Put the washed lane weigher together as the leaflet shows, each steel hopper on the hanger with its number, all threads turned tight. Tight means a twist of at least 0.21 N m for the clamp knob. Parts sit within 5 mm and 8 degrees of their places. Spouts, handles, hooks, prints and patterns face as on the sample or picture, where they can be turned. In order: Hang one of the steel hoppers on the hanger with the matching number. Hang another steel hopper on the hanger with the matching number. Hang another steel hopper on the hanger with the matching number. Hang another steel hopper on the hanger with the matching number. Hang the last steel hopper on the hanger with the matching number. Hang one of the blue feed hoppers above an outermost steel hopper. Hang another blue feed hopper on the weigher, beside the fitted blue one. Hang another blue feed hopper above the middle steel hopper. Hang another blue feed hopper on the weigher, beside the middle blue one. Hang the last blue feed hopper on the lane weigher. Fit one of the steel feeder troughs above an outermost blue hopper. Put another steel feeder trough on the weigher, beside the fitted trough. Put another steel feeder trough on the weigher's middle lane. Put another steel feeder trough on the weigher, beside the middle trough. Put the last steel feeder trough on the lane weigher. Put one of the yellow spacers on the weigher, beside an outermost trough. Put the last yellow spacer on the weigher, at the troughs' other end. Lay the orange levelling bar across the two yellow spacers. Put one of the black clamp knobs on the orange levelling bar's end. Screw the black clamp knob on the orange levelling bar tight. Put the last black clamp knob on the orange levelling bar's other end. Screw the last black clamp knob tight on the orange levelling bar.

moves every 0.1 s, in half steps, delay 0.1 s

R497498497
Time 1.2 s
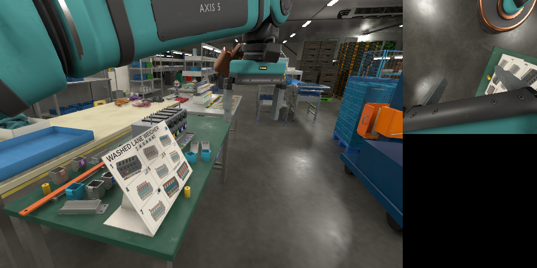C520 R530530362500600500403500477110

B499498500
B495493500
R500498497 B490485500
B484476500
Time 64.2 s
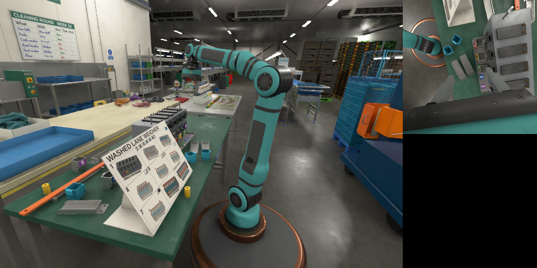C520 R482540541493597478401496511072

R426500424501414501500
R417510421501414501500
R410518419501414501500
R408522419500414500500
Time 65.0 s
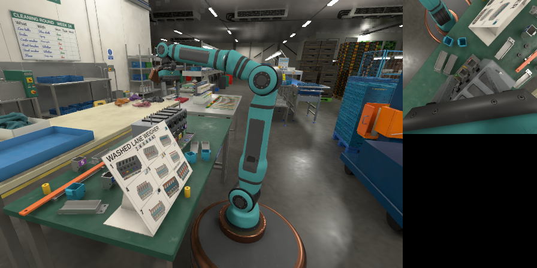C520 R457543518514598483431497427072

R403524420501414501500
R403524420500414503500
R405524422500414503500
R403522420500414503500
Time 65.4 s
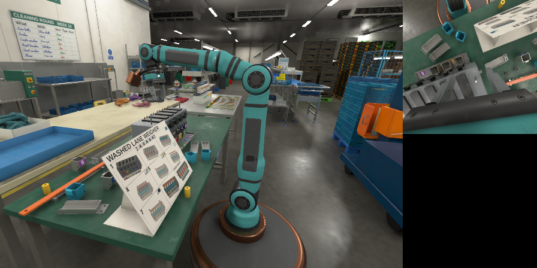C520 R442547506519598492471498404072

R403522420500414503500
R400522420500414503500
R402522422500414503500
R402522422500414503500
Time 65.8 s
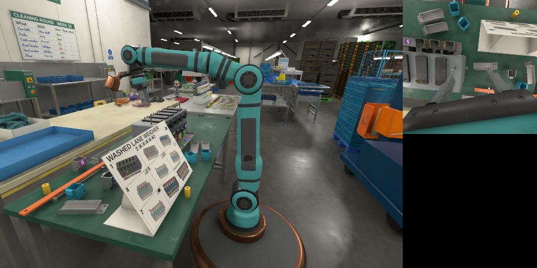C520 R427550494520598501517498401072

R400522420500414503500
R402522419500414503500
R399522419500414503500
R400522420500414503500
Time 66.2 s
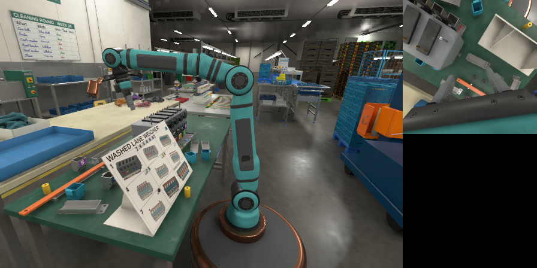C520 R411554482516598510559498419072

R400522420498414504500
R402522419497414503500
R403522420497414503500
R412528421499414501500
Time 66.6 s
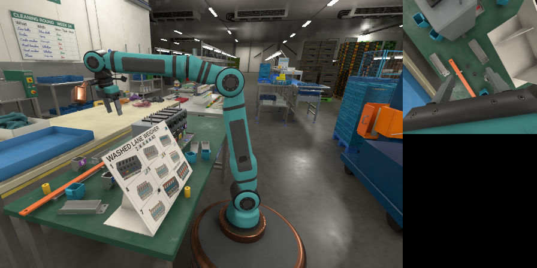C520 R396558470509598515588499453072

R423534424499414501500
R441544426499414501500
R457550431499414501500
R476560435497414503500
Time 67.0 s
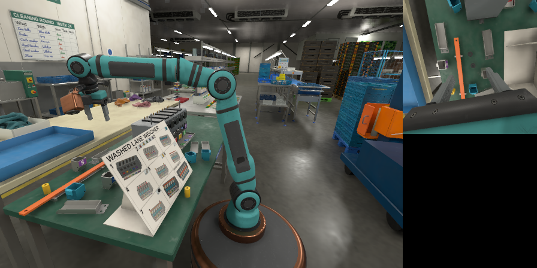C520 R384563459501599517600499497072

R492568440497414500500
R513578445497414500500
R529586449497414500500
R546594453497414500500
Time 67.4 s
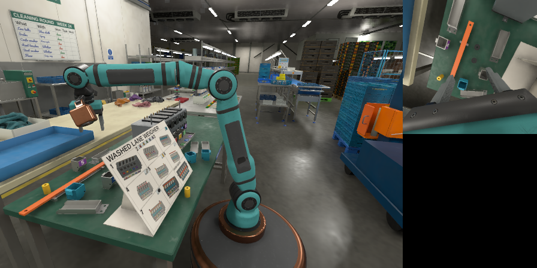C520 R383574450494599514591499542072

R556598455497414500500
R562602455497414497500
R564604458497414497500
R564602458497416497500
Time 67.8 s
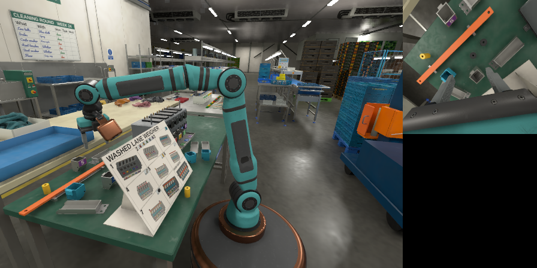C520 R390590443489599509563500578072

R561596460499420499500
R551578467499434499500
R538556476499452499500
R525532486499472499500
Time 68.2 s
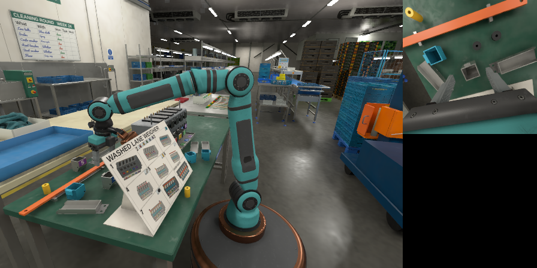C520 R400605437487599503524500597072

R512516492
hold
hold
hold
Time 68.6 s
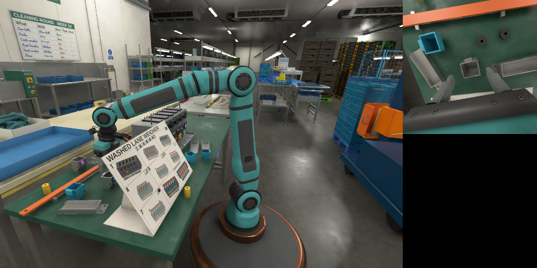C520 R401607437488599502518500598072

hold
R503508500
R504522499
R504544499
R503562500
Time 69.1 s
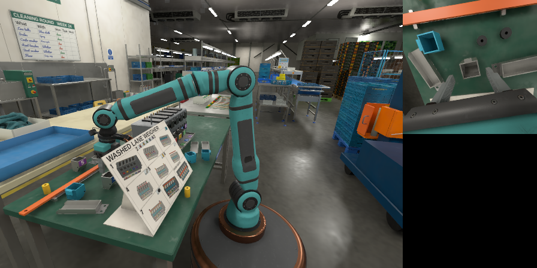C520 R401610437488599502518500598072

R501562499
R503552500
R501530499
R504514499
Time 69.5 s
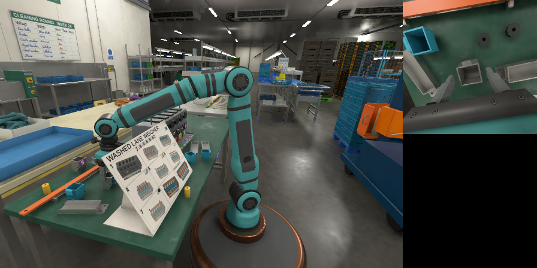C520 R401619437488599502518500598072

hold
R501500499500500500467
R501498499
hold
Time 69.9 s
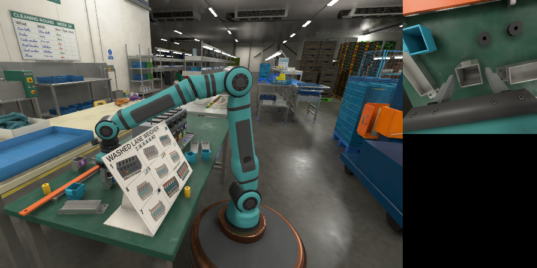C520 R401620437488599502518501598050

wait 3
R501482499
R500464500500502500500
R491432505500516500500
R482408513501534501500
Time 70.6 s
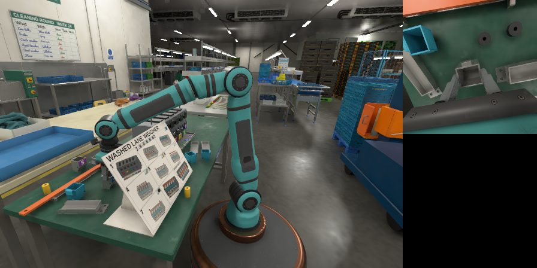C520 R401617437488599502519500598049

R469388520501554501500
R462382526501570501500
R456378529500580500500
R453378532500584500500
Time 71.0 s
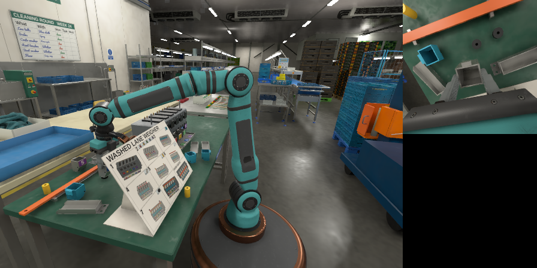C520 R396602440489599505545500589049

R453376532500584500500
R453378532501584501500
R453378532501584501500
R453378532501586501500
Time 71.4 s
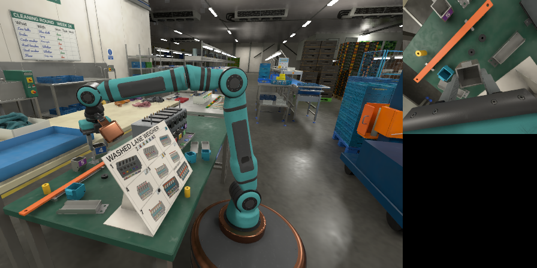C520 R389583445493599509579500561049

R453378532501586501500
R455378530500586500500
R457380531500584500500
R464384532500584500500
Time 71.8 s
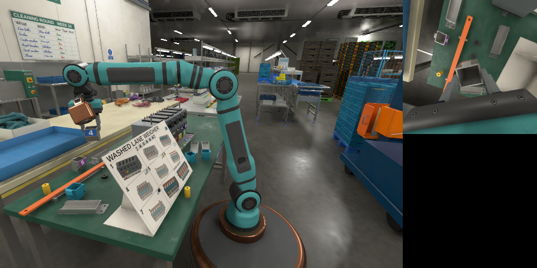C520 R381565450498599512598500520049

R477394537501584501500
R491404543501586501500
R507416550501586501500
R523428558500586500500
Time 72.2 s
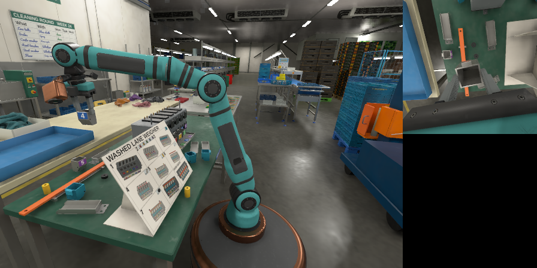C520 R377549455503599512597500475049

R539442564501584499500
R558452569501584499500
R574464576503584500500
R587472581501586501500
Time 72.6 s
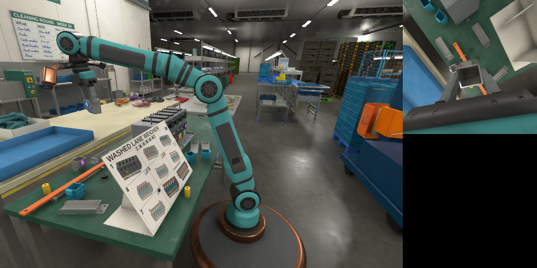C520 R383541465508599509576500435049

R595480584501586501500
R598484587500586500500
R599486585500584500500
R599486585500584500500
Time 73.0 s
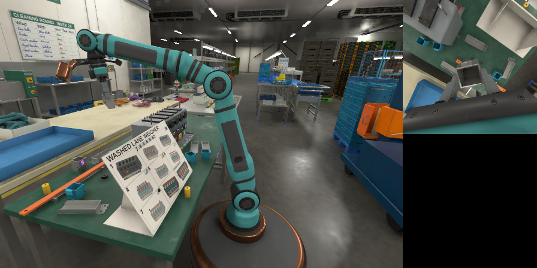C520 R396538479511599505540500408049

R601484587501584499500
R601486587501584499500
R599486588501584499500
R598486587501586499500
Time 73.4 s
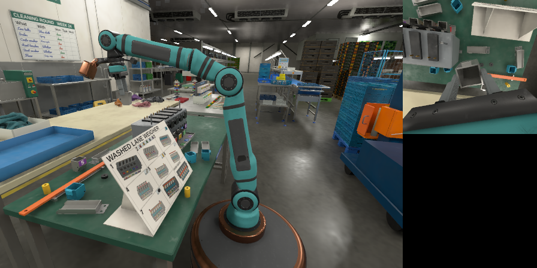C520 R411536492513599499496500400049

R598486587501586499500
R599484585500586500500
R599484585501584501500
R601484587503584500500
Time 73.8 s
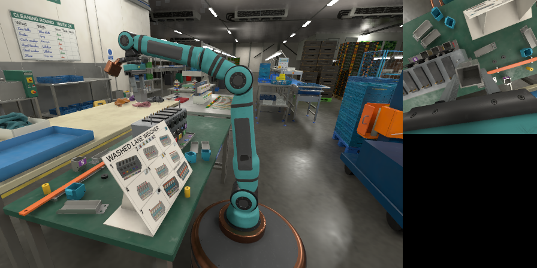C520 R425534506512599493452500412049

R598486587501584499500
R596486588501584499500
R596486588501584499500
R596486588501584499500
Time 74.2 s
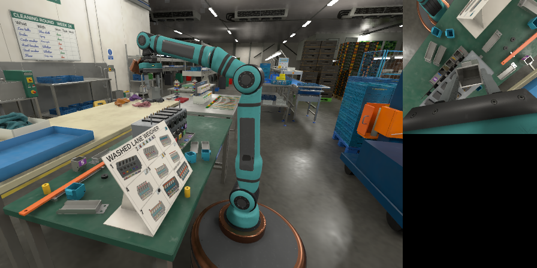C520 R440533519508599489419500442049

R596488588501584499500
R593492588501584499500
R588504585501584499500
R584514581500584500500
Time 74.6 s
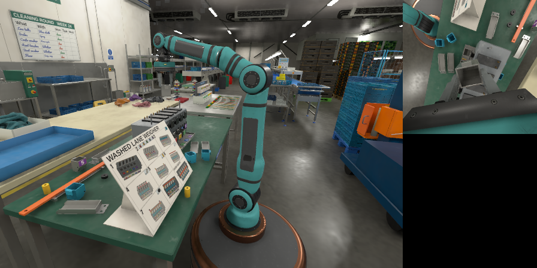C520 R454531533502599487401500483049

R576530577500584500500
R569544576501586499500
R562558571501586499500
R553572568501586499500
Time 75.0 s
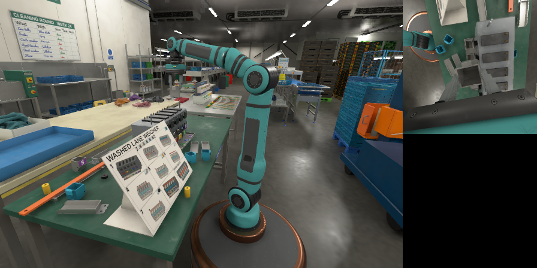C520 R465536545496599487404500528049

R547586563501584499500
R541598560501584499500
R535606557501584499500
R534612555501584501500
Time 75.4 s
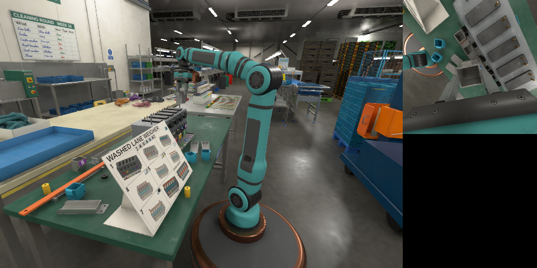C520 R472550555492599489426501567049

R534614555501584501500
R534616555500586500500
R534614555501586499500
R534616555501586499500
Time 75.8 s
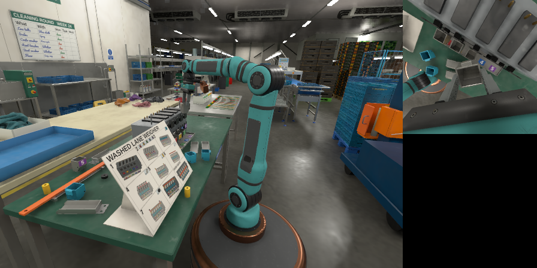C520 R477567564487599494463501593049

R533614554501584499500
R530614554500582500500
R513612550500570500500
R492608545500556500500
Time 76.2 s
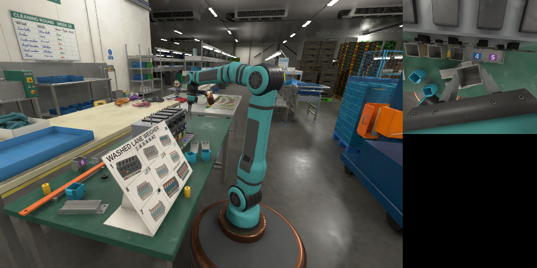C520 R481585572487599500506501600049

R476588533500534500500
R471564521
R478536509
R487516504
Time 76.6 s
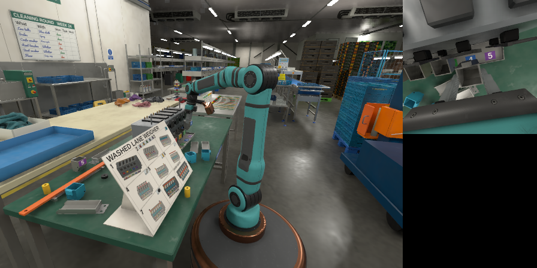C520 R478599578487599503525501597049

hold
hold
hold
R501496499
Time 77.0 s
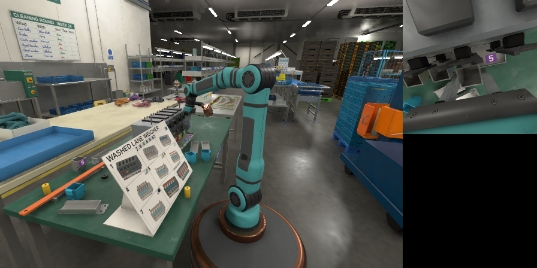C520 R477601578487599503526501597049

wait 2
R497496500501500499500
R493496501
R487498504
R484502503
R486508502
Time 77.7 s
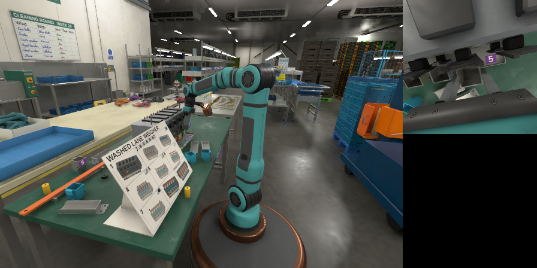C520 R476601579488599503526500597049

R490516501
R497520500
R500524500
R500524500
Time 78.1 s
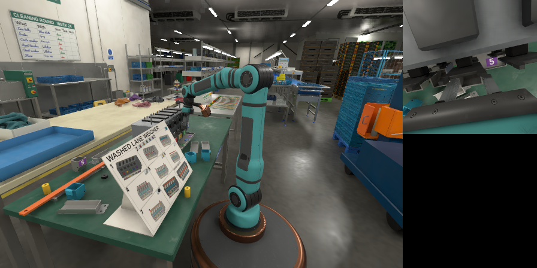C520 R474603579488599503526500597049

R499522499
R499518499
R500514497
R501508499
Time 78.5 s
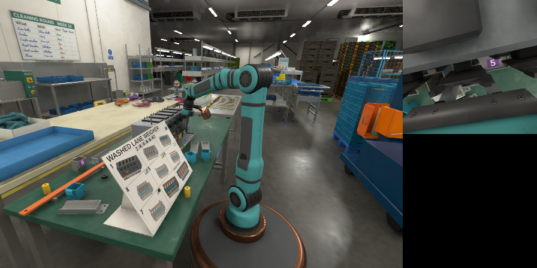C520 R474607579488599503526500597049

hold
hold
hold
hold
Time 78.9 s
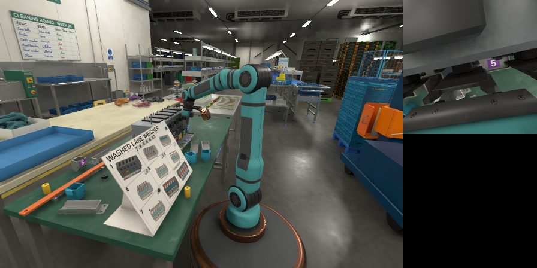C520 R474608579488599503526500597049

R501498499500500500523
hold
hold
hold
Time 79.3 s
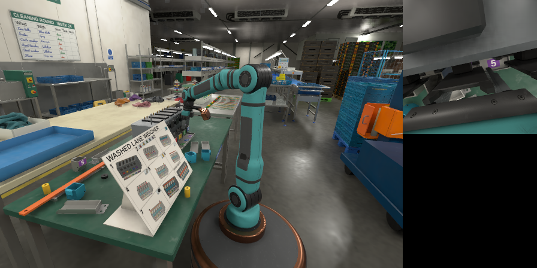C520 R474608579488599503526500597072

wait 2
R503482497
R506464497
R507428496
R509396498
R506368497
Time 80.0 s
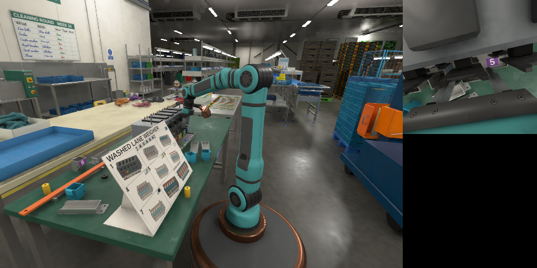C520 R474600579488599503526500597072

R504354496
R492350488501492499500
R477354475499482496500
R453374454499464493500
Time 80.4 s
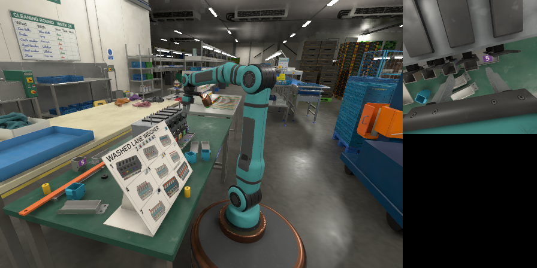C520 R473576577489599503521500598072

R428402433499448487500
R408436413499432484500
R394462404499424482500
R390480400502420482500
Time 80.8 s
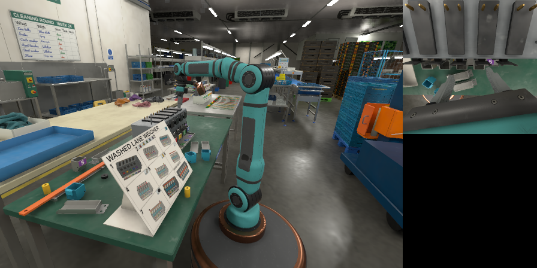C520 R460566565497600500488499599072

R390490400502418482500
R389496401506418483500
R389498401506418483500
R387498403511418485500
